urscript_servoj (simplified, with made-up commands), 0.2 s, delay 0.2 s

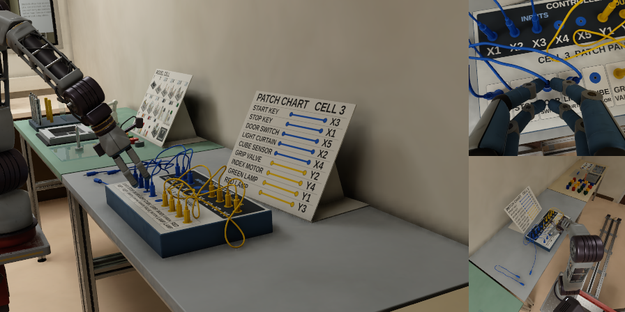R joints 55 1 127 33 38 19, 639 -317 95, 45 -7 -89, -15 -99 0, 6, tips 18 -10 147, 18 12 147, -18 9 147, -18 -10 147. Torso joints 195. Base. Camera 219 -1824 510, 41 88 -23, 90 -43 -6
servoj([0.9683, 0.0094, 2.2249, 0.5754, 0.6566, 0.3313])
rq_move(243)
set_thumb([0.018, -0.010, 0.147])
set_index([0.018, 0.012, 0.147])
set_middle([-0.018, 0.009, 0.147])
set_ring([-0.018, -0.010, 0.147])
set_torso([0.195])
set_base([0.000, 0.000, 0.0000])

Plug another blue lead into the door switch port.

servoj([0.9686, 0.0118, 2.2279, 0.5801, 0.6520, 0.3262])
rq_move(255)
set_thumb([0.018, -0.002, 0.143])
set_index([0.018, -0.001, 0.142])
set_middle([-0.018, -0.004, 0.141])
set_ring([-0.018, 0.002, 0.141])
